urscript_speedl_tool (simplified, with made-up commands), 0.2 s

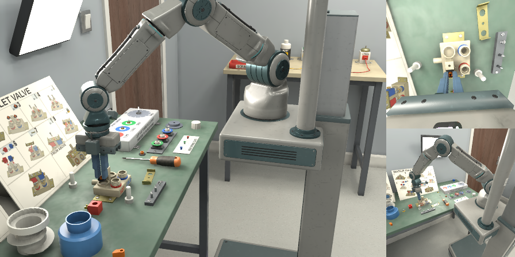R -257 538 1037, 0 100 0, 97 0 -22, 10. Base. Camera 603, 0 36 93, 100 0 0

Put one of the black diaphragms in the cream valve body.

speedl(in_tool([0.024, 0.003, 0.009, 0.00, 0.00, 0.00]), a=5)
rq_move(255)
set_base([0.000, 0.000, 0.00])
